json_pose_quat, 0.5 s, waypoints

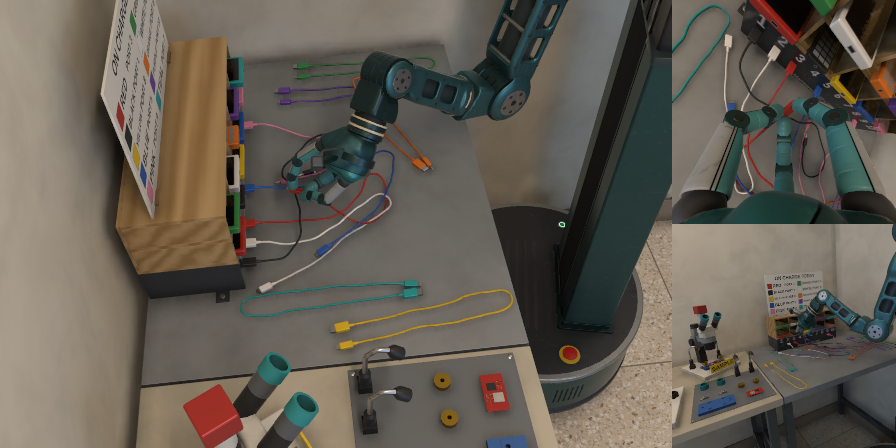R 469 279 116, 66 8 -75, 30 -94 17, 11, tips 0 -9 152, 18 10 156, -10 6 153. Base. Camera 245 1081 1058, 13 -61 -78, -99 -14 -6
{"arm": {"position": [0.469, 0.279, 0.116], "rotation": [0.026, 0.919, 0.174, 0.353], "gripper": 0.011, "thumb": [0.000, -0.009, 0.152], "index": [0.018, 0.010, 0.156], "middle": [-0.010, 0.006, 0.153]}, "base": [0.000, 0.000, 0.000]}

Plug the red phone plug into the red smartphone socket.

{"arm": {"position": [0.516, 0.348, 0.166], "rotation": [0.075, 0.776, 0.293, 0.554], "gripper": 0.000, "thumb": [0.000, -0.003, 0.149], "index": [0.012, 0.007, 0.154], "middle": [-0.005, 0.003, 0.151]}}
